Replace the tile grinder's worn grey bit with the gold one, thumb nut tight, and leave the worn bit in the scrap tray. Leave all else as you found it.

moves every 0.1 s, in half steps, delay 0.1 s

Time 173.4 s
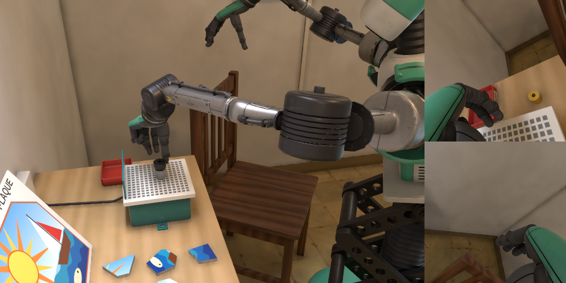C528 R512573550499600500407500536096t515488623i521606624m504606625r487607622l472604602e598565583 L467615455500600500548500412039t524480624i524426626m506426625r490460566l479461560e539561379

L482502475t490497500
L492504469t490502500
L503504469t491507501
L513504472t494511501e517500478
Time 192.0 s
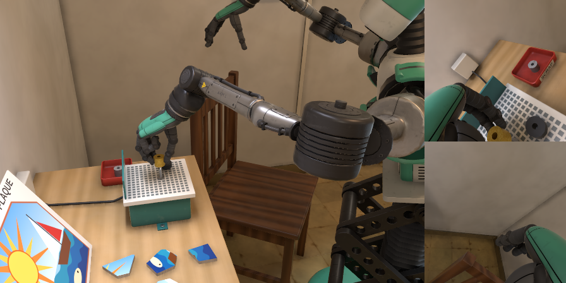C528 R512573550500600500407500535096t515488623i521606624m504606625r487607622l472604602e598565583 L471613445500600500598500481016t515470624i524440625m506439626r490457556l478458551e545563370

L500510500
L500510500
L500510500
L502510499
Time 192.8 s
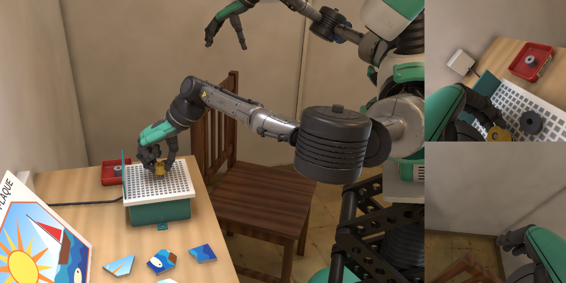C528 R512573550500600500407500535096t515488623i521606624m504606625r487607622l472604602e598565583 L471618445500600500598500481016t515470624i524440625m506438626r490457556l478458551e544564370

L502510499
L502512499
L500508500
L500504500
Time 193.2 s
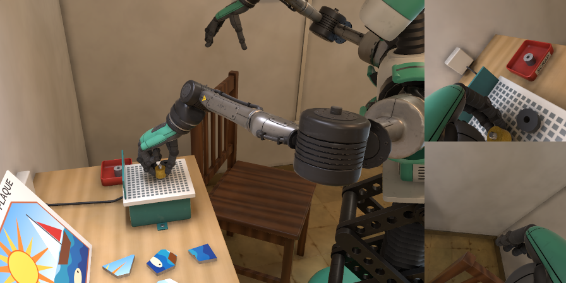C528 R512573550500600500407500535096t515488623i521606624m504606625r487607622l472604602e598565583 L471620445500600500598500481016t515470624i523440625m506439626r490457556l478458551e544565370

hold
hold
Lt500486496i499506498m500508497
L500502500500498500500t500495499i500502499m500503499
Lt500501500i500499500m500499500
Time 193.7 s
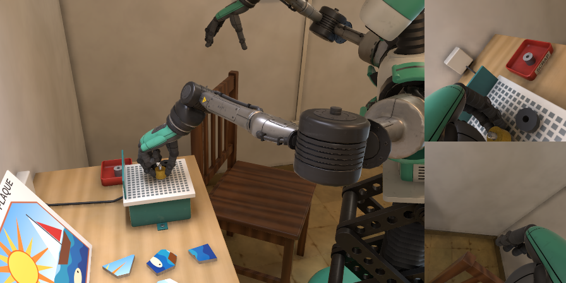C528 R512573550500600500407500535096t515488623i521606624m504606625r487607622l472604602e598565583 L471620445500600500598500481016t515471624i523440625m506439626r490457556l478458551e544565370

L500502500499502498500t500501500
Lt500501500i500498500m500498500
L500498500t500502500i500497500m500498500
L503484501t500505500i500494500m500494500r500500501l500500501
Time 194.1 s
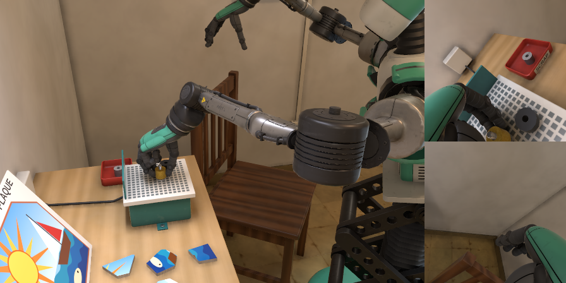C528 R512573550500600500407500535096t515488623i521606624m504606625r487607622l472604602e598565583 L471621445500600500598499481021t515473624i523438625m506437626r490457556l478458551e544565370

L502470506t500510500i500488501m500488500r500500503l501502503
L505476524i500488501m500489500r500501503l501502505
L507492542t500505500r500502507l500501503e484480525
L508506548l500500502
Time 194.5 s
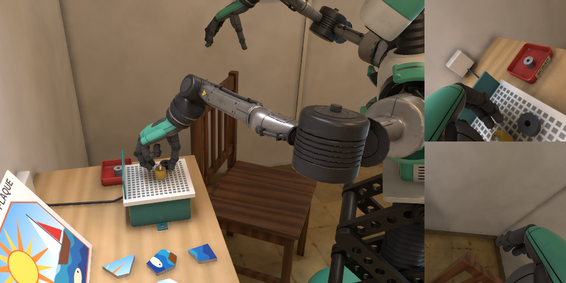C528 R512573550500600500407500535096t515488623i521606624m504606625r487607622l472604602e598565583 L472617448500600500598500480042t515482624i523426626m506425626r490458559l479460555e542563373

L508514544i501499500r500500504l500500502
L505522526r500500502
L504524509r500500502l500500502
L502518499
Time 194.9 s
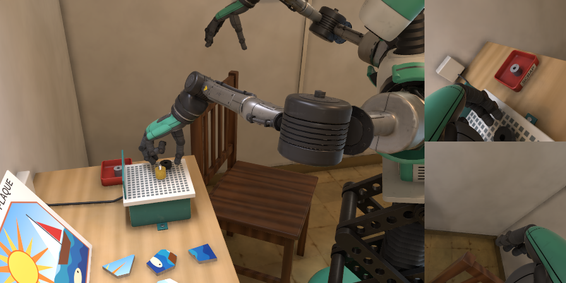C528 R512573550500600500407500535096t515488623i521606624m504606625r487607622l472604602e598565583 L473620456500600500598500481044t515483624i524424626m506424626r490459565l478460557e539562377

Ll501500502
hold
hold
L500498500500498500500t500494500i500506500m500507500l500501501
Lt500489500i500512500m500512500
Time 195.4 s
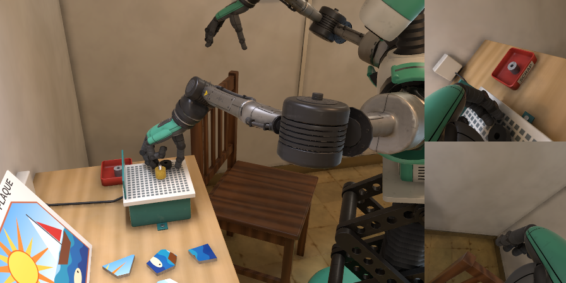C528 R512573550500600500407500535096t515488623i521606624m504606625r487607622l472604602e598565583 L473622456500600500598500481044t515483624i524424626m506424626r490460566l479460559e539563377

Lt500488500i500513500m500513500
L500500500500502500500t500489500i500507499m500506499
Lt500501500
L502498499500498500500t501494498i499504499m500504498r500500499l501500499
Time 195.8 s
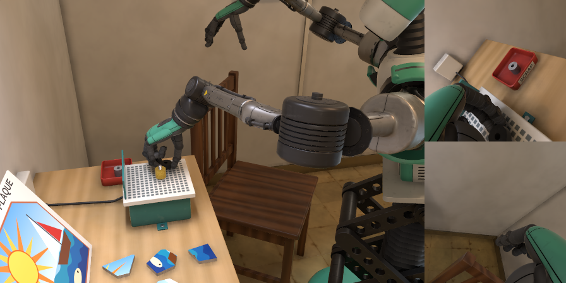C528 R512573550500600500407500535096t515488623i521606624m504606625r487607622l472604602e598565583 L473622456500600500598500481023t515473625i524435626m506435626r490460566l478461560e539563377

L502488499501482502500t502486495i498507498m500508497r500500497l501500497
L500474500501462502500t502481494i498509498m500509497
L499464498500440500500r500500497l501500497e483474539
L496460491498420501500t502482495i499510497m500509497r500500497l501499497e479462553
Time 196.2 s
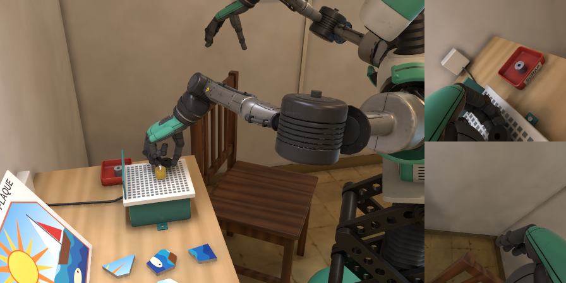C528 R512573550500600500407500536096t515488623i521606624m504606625r487607622l472604602e598565583 L473618455500600501600500500022t515472624i524436626m506436625r490460563l479461557e537560381

L497462480498406501500e477466562
L495466470498398501500t501483495i498511497r500500497l500500498e476474567
L494476466499396498500i498510497l500500498e477486564
L494484466499398498500r500499497l500500498e476496567
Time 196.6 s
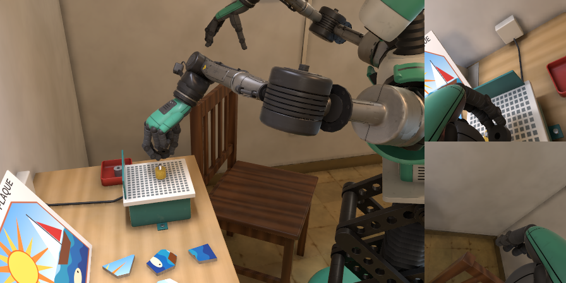C528 R512573550500600500407500535096t515488623i521606624m504606625r487607622l472604602e598566583 L472611451500600500577500564021t515472624i524436626m506436625r490460560l479461554e533554394

L495492470497408499500e482500558
L497500475497424499500r500499498l500499498
L499506485498450501500
L500510494498474501500
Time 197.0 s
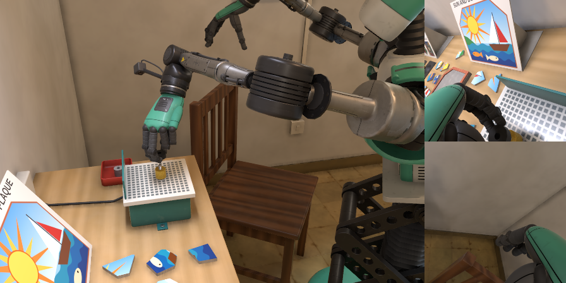C528 R512573550500600500407500535096t515488623i521606624m504606625r487607622l472604602e598565583 L471610445500600501526499597021t515472624i524436626m506436625r490459557l479460552e529556403

Lt502482495r500499499l500499499
hold
hold
L502502499r499499499
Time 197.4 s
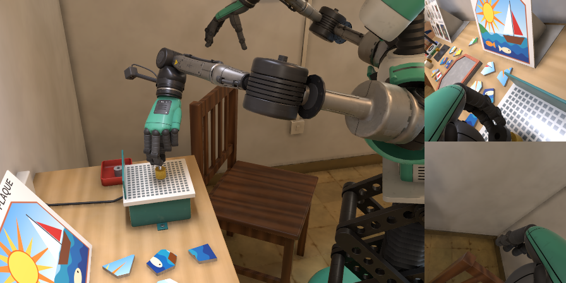C528 R512573550500600500407500535096t515488623i521606624m504606625r487607622l472604602e598565583 L471611445500600500519500598021t515472624i524436626m506436625r490458556l478459551e529556404

L502506499
L501510497
L499512498
L500512500
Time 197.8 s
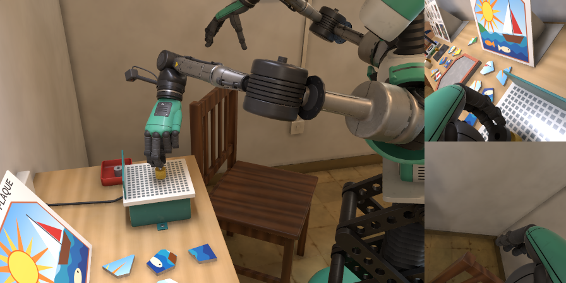C528 R512573550500600500407500535096t515488623i521606624m504606625r487607622l472604602e598565583 L471613444500600500520500598021t515472624i524436626m506436625r490457556l478459551e529557404

L502512499
L502508499
L500498500
hold
L500500500
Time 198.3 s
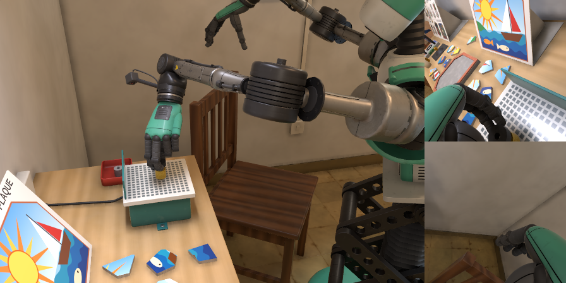C528 R512573550500600500407500535096t515488623i521606624m504606625r487607622l472604602e598565583 L471614444500600500520500598021t515472624i524436626m506436626r490457556l478459551e529558404

hold
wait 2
L500500500500504500500
L502500499500522500500
L500502500502548499500
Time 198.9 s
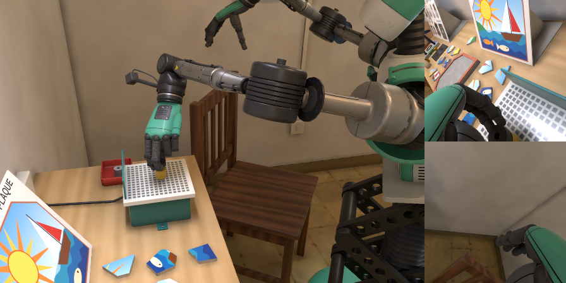C528 R512573550500600500407500535096t515488623i521606624m504606625r487607622l472604602e598565583 L471614444500600500523500597021t515472624i524436626m506436626r490457556l478459551e529557402

L500502500502580499500
L500500500502606499500e533498413
L501500502499620498500
L503500501500622500500
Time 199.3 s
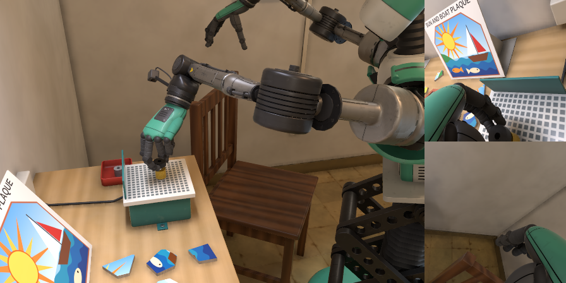C528 R512573550500600500406500535096t515488623i521606624m504606625r487607622l472604602e598565583 L471614444501600500576499565021t515472624i524436626m506436626r490457556l478459551e535558386

L503500501502622499500e553530407
L503500501502620499500
L503500501502612499500
L503500501502604499500e530520465
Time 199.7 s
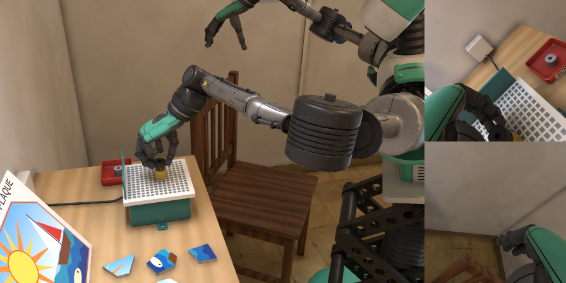C528 R512573550500600500407500535096t515488623i521606624m504606625r487607622l472604602e598565583 L471614444501600499599499483021t516472624i524436626m506436626r490457556l478459551e545564370

L503500501502598499500
L503500501502594499500
L503500501502588499500
L503500501504558499500
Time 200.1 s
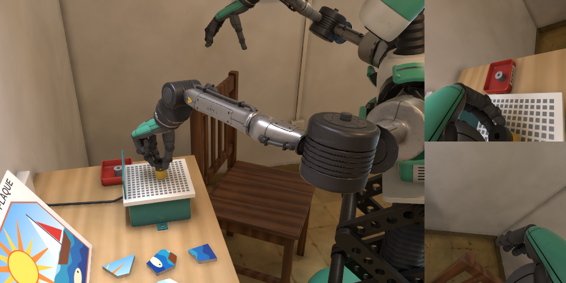C528 R512573550500600500407500535096t515488623i521606624m504606625r487607622l472604602e598565583 L471614445500600499564499423021t515472624i524436626m506436626r490457556l478459551e545567368

L503498501502524499500
hold
L503498501500500500500
Lt501486496i499508498m500507497
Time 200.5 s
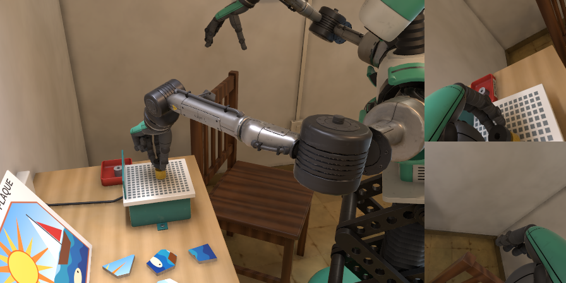C528 R512573550500600500407500535096t515488623i521606624m504606625r487607622l472604602e598565583 L471614445500600500549500413021t515472624i524436626m506436626r490457556l478459551e545567369

L501500502t500495499i500503499m500503499
L500502506t500501500i500499500m500499500
L495502515t500501500
L489504521t500501500i500497500m500497500
L481502518i500497500m500497500
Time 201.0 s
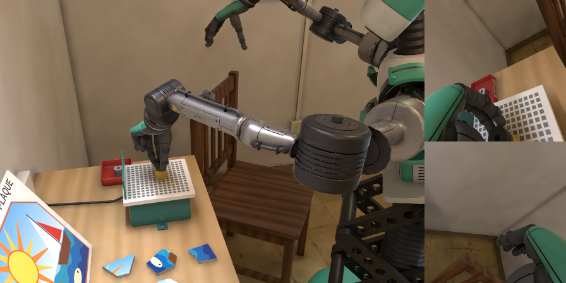C528 R512573550499600500406500535096t515488623i521606624m504606625r487607622l472604602e598565583 L471614446500600500549500413029t514479625i524435625m506435626r490457556l478459551e543567371

L474504510t501498499i500493500m500494500r500500501l500500501
L472504511t500497499i500492500m500492500r500500503l500501504
L472504517t499493499r501503505l501503504
L482502526t500489499r500502506l500501504e483490523
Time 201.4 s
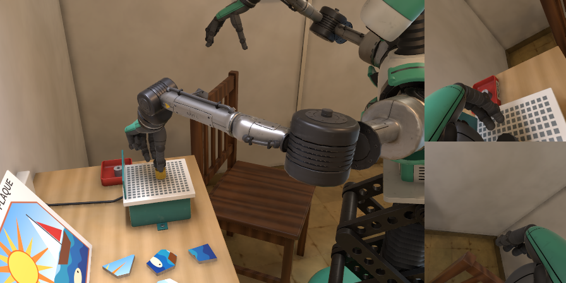C528 R512573550500600500406500535096t515488623i521606624m504606625r487607622l472604602e598565583 L466615448500600499549499413048t515491625i524427625m506428626r490458558l478459553e540567375

L494500530t502487499r500501503l500500502
L508498531t506486499i499500500r500500502l501500502
L519498527t510486500r500500502l501500502
L526498518t511491500
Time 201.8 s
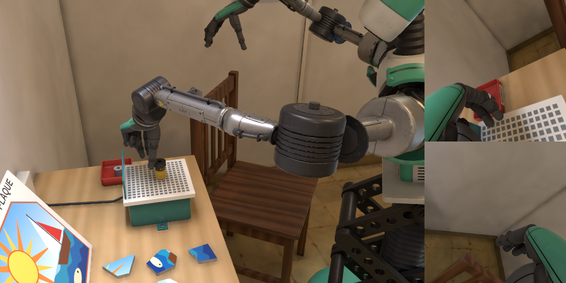C528 R512573550500600500407500536096t515488623i521606624m504606625r487607622l472604602e598565583 L465615453500600500548500412039t507480623i524426625m506426626r490460562l478461556e538565377

L532498505t511498501r500500502l500500502
L526500490t504504501r500500502
L518502480t499507501r500500502
L508500476t497506501l501500501
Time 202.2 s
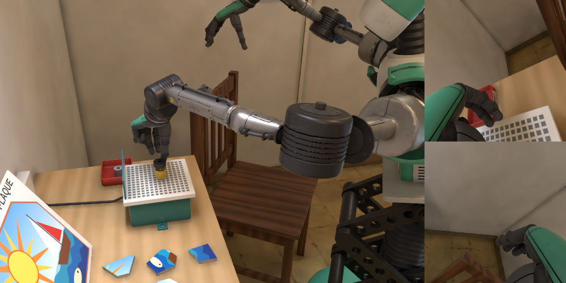C528 R512573550500600500407500536096t515488623i521606624m504606625r487607622l472604602e598565583 L471615454500600500549500413034t519475624i523426625m506426626r490460565l478461559e541566374

L500500472t495507501
L490500474t494507501
L478500476t492508501
L471500485t489506500
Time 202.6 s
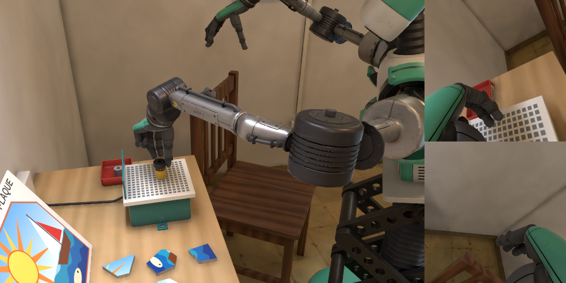C528 R512573550499600500407500536096t515488623i521606624m504606625r487607622l472604602e598565583 L471615449500600500549500413040t523480625i523426625m506426626r490460566l479461559e542567372

L467502498t487501499
L470502511t490495499
L479498523t494492499
L492498529t499491499e486492520
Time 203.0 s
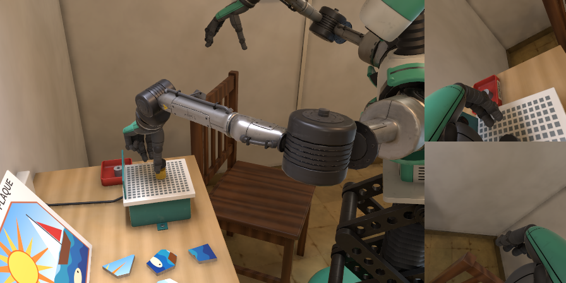C528 R512573550500600500406500535096t515488623i521606624m504606625r487607622l472604602e598565583 L465615449500600500549500413047t509488624i523426625m506426626r490460566l479461559e539567376

L504498528t503492499e492490514
L516498524t506492500e498490505
L524498519t510494501e503494497
L530500510t513498501
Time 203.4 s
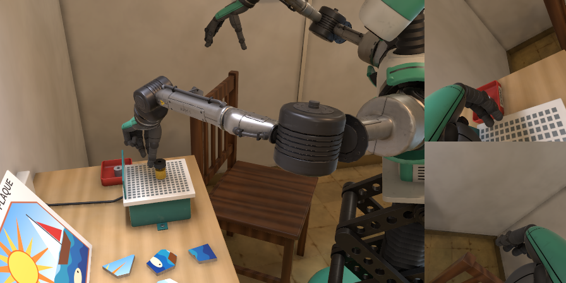C528 R512573550500600500406500535096t515488623i521606624m504606625r487607622l472604602e598565583 L465615454500600500548500412036t504477622i523426625m506426626r490460566l479461559e539565377

L531502497t514503502
L526502484t511508502
L516502475t507510502
L502502471t502510501
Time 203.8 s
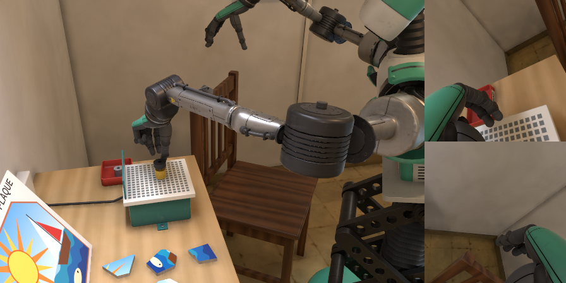C528 R512573551500600500407500536096t515488623i521606624m504606625r487607622l472604602e598565583 L471615453500600499549500413035t519476624i523426625m506426626r490460566l479461559e542566373

L492500473t498506501
L484500480t494504500
L477500485t492503500
L471500496t490500500
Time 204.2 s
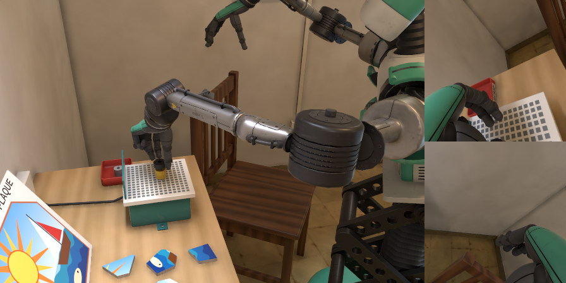C528 R512573550499600500407500535096t515488623i521606624m504606625r487607622l472604602e598565583 L470615448500600500549500413044t523485625i523426625m506426626r490460566l479461559e542567372

L471500507t489496500
L477500519t490491499
L485500529t495488499
L499498530t499487499
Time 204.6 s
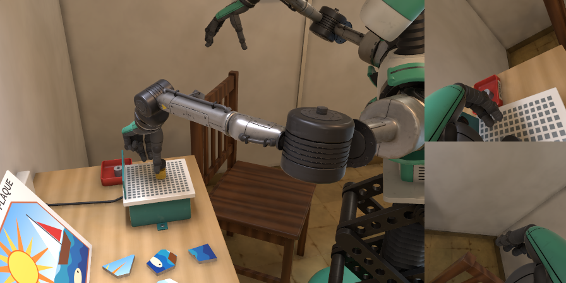C528 R512573550500600500406500535096t515488623i521606624m504606625r487607622l472604602e598565583 L465616449500600500549499413048t509489624i523426625m506426626r490460566l479461559e539566376

L511498530t504488499
L522498524t508490500
L529498515t512494500
L530500501t513500501
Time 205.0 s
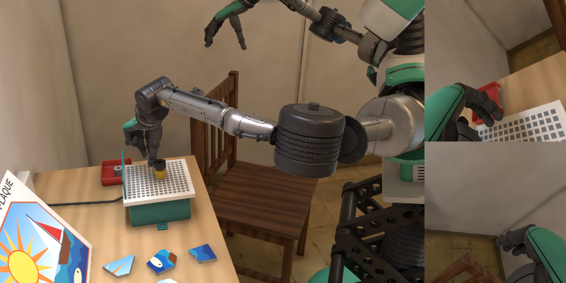C528 R512573550500600500407500536096t515488623i521606624m504606625r487607622l472604602e598565583 L466615455500600500548500412032t506473622i523426625m506426626r490460566l479461559e539566377

L528502489t511505502e516496479
L519502478t507508502
L509502473t503509502
L496502474t499509501
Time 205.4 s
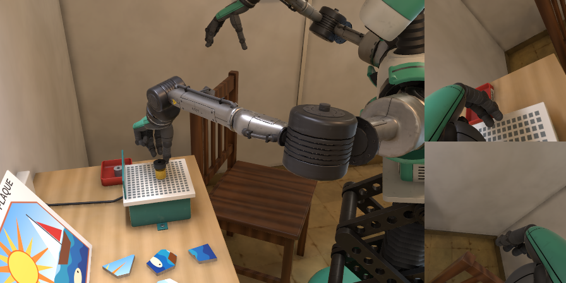C528 R512573550500600500407500535096t515488623i521606624m504606625r487607622l472604602e598565583 L471615452500600500549500413033t522474624i523426625m506426626r490460566l479461559e542566372

L487500477t496508501
L487500483t494506500
Lt491504500
Lt490500500
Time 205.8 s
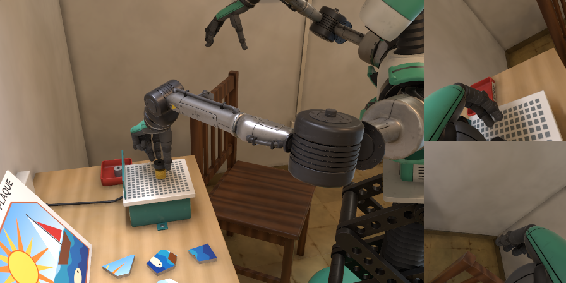C528 R512573550500600500407500535096t515488623i521606624m504606625r487607622l472604602e598565583 L470616448500600500549500413044t522485625i523426625m506426626r490460566l479461559e543567372

Lt491498500
Lt492496499
Lt494495499
Lt495494499
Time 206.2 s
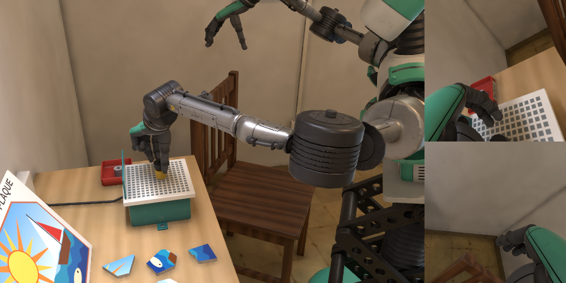C528 R512573550500600500406500535096t515488623i521606624m504606625r487607622l472604602e598565583 L470616448500600500549500413046t514487625i523426625m506426626r490460566l479461559e543567371

Lt497493499
L494496502t498492499
L485496501t498491499
L475496503t499490499
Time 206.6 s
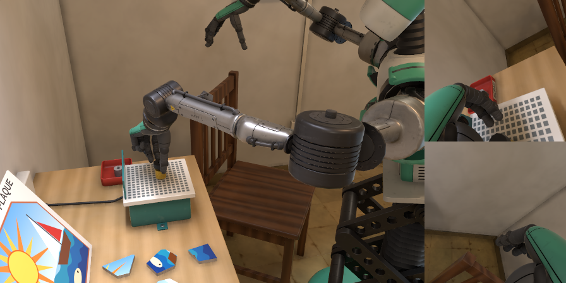C528 R512573550500600500406500535096t515488623i521606624m504606625r487607622l472604602e598565583 L470616448500600500549499413045t513486624i523426625m506426626r490460566l479461559e542567372

L474496510t499489499
L477498519t500488499
L487498527t503488499
L497498531t505490499
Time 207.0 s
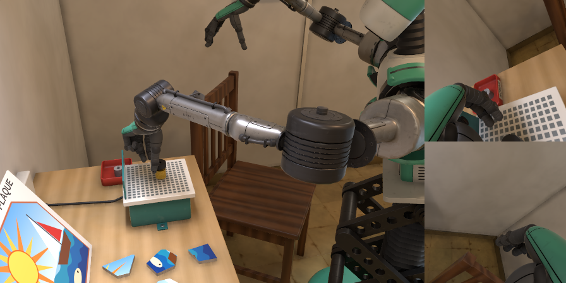C528 R512573550500600500407500535096t515488623i521606624m504606625r487607622l472604602e598565583 L465616449500600500549500413040t509481624i523426625m506426626r490460566l479461559e539566376

L509496531t507493499
L518498525t508496500
L525500516t509502501
L527500505t508505501e508494488
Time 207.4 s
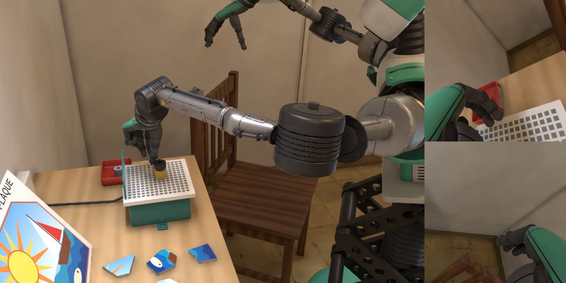C528 R512573550500600500407500536096t515488623i521606624m504606625r487607622l472604602e598565583 L466616454500600500548500412030t513471622i523426625m506426626r490460566l479461559e539566377

L528500494t506508502e514494482
L522502485t503510502
L512500476t500509501
L503500473t497508501
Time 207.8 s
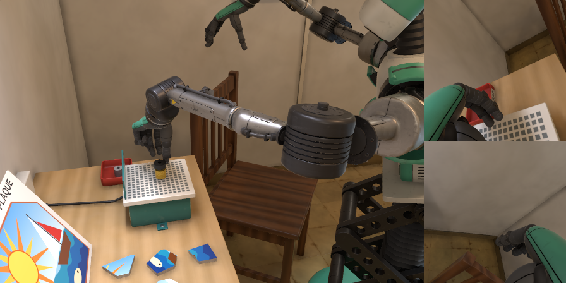C528 R512573550500600500407500535096t515488623i521606624m504606625r487607622l472604602e598565583 L471616453500600500549500413035t521476624i523426625m506426626r490460566l479461559e542566373

L493500475t495508500
L483500479t494505500
L476500488t493503500
L471500498t492499500
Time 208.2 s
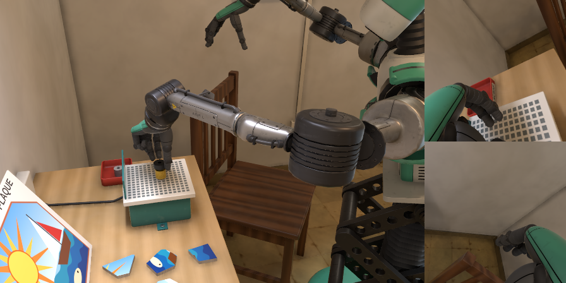C528 R512573550500600500406500535096t515488623i521606624m504606625r487607622l472604602e598565583 L470616448500600500549500413046t521486625i523426625m506426626r490460566l479461559e542566372

L473500508t492496500
L477500517t493492499
L487500527t496489499
L497498531t500488499
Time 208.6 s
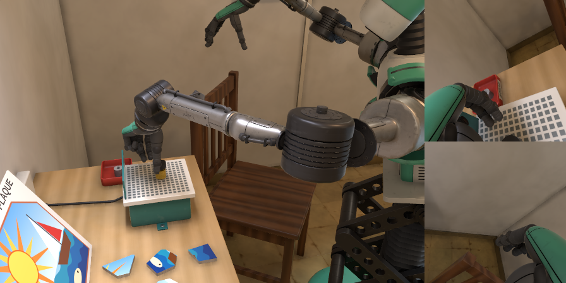C528 R512573550500600500406500535096t515488623i521606624m504606625r487607622l472604602e598565583 L465616449500600500549500413048t510489624i523426625m506426626r490460566l479461559e539566376

L509498529t504488500
L520498525t508490500
L528498517t511493500
L531500509t513499501
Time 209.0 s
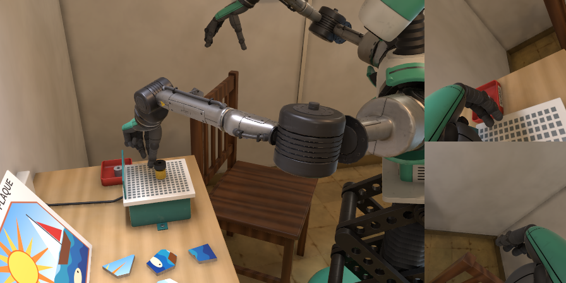C528 R512573550500600500407500536096t515488623i521606624m504606625r487607622l472604602e598565583 L466616454500600500548500412033t506473623i523426625m506426626r490460566l479461559e539566377

L534502504t511505502e511494485
L532502499t508508502
L524498478t501506501
L513500456t497505500
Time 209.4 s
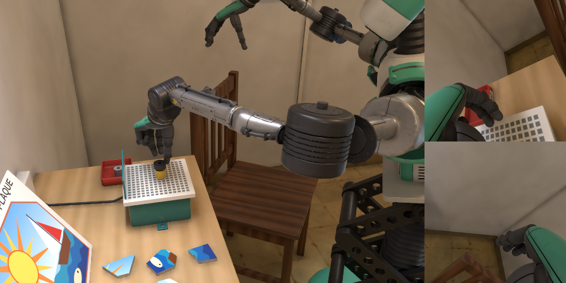C528 R512573550500600500407500535096t515488623i521606624m504606625r487607622l472604602e598565583 L472616454500600500549500413036t520477624i523426625m506426626r490460566l479461559e542565373

L496498450t496503500
L486496458500492500500t497502500
L489496476500460500500
L497498493499428498500
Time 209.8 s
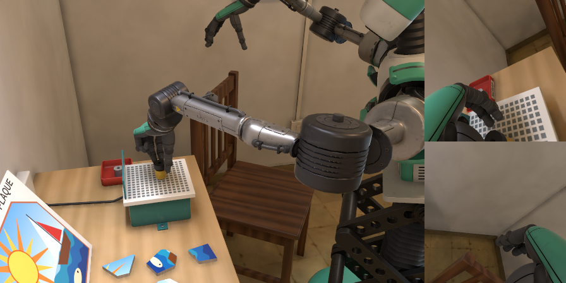C528 R512573550500600500407500535096t515488623i521606624m504606625r487607622l472604602e598565583 L471616445500600500554500416040t516481624i523426625m506426626r490460566l479461559e546567368

L500498500500410500500e509484496
L501498502499406503500
L501498502498404501500
L499498503498398501500e470466544
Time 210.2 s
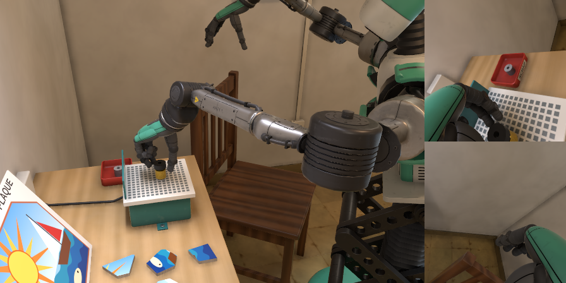C528 R512573550500600500407500536096t515488623i521606624m504606625r487607622l472604602e598565583 L472616444501600500594499465040t515481624i523426625m506426626r490460566l479461559e546564369

L499498503498396501500
L499496503499396503500
L501498502498394501500e454470586
L501500502498394501500
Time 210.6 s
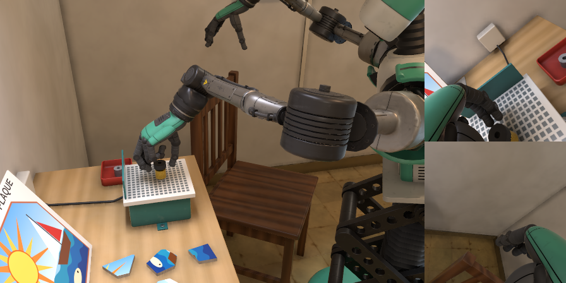C528 R512573550500600500407500535096t515488623i521606624m504606625r487607622l472604602e598565583 L471615445500600501592499539040t515481624i523426625m506426626r490460566l479461559e537557383

L501500502496396500500
L501500502497396499500e463498595
L501498502497422499500
L503498501497462499500
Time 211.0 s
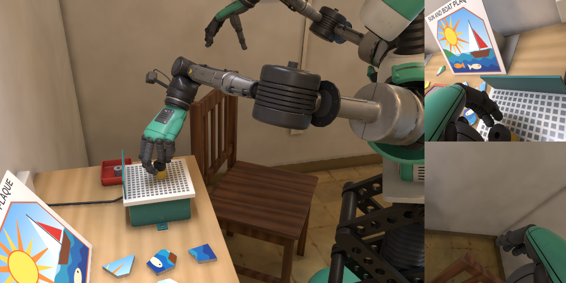C528 R512573550500600500407500535096t515488623i521606624m504606625r487607622l472604602e598565583 L471615445500600501540499591040t515481624i523426625m506426626r490460566l479461559e530556400

hold
L502498499500500500500
hold
Lt500499500m500501500
